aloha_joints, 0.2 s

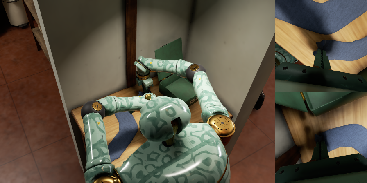R joints 104 28 -111 64 -112 93 -82, 623 -261 59, -1 -11 -99, -100 2 1, 3. L joints 111 -14 -112 86 123 -79 152, 395 -128 59, 2 0 -100, 57 -82 2, 3. Torso joints 258. Base. Camera -269 352 1221, 57 -36 -74, -52 -85 1
[1.933, -0.237, -1.957, 1.493, 2.149, -1.374, 2.657, 0.03, 1.818, 0.495, -1.936, 1.113, -1.947, 1.625, -1.434, 0.03, 0.258, 0.000, 0.000, 0.000]

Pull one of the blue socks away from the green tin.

[1.958, -0.116, -1.970, 1.631, 2.121, -1.357, 2.645, 0.01, 1.815, 0.441, -1.913, 1.115, -1.938, 1.635, -1.366, 0.01, 0.258, 0.000, 0.000, 0.000]
